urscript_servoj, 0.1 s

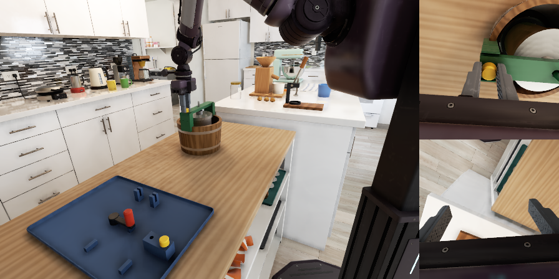R joints 165 13 -130 116 -39 58 -166, 374 -36 434, 0 0 -100, 0 100 0, 110. L joints -17 126 -20 99 -45 28 -12, 384 547 216, 0 1 -100, 85 -53 0, 20. Torso joints 821. Base. Camera -503 495 440, 92 -4 -38, -6 -100 -3
servoj([2.8798, 0.2230, -2.2671, 2.0213, -0.6817, 1.0095, -2.8997]) # right
rq_move(0) # right
servoj([-0.2966, 2.2035, -0.3500, 1.7261, -0.7851, 0.4836, -0.2173]) # left
rq_move(208) # left
set_torso([0.821])
set_base([0.000, 0.000, 0.0000])

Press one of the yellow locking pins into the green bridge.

servoj([-0.2999, 2.2032, -0.3473, 1.7253, -0.7854, 0.4846, -0.2165]) # left
rq_move(152) # left
set_base([0.000, 0.000, 0.0001])
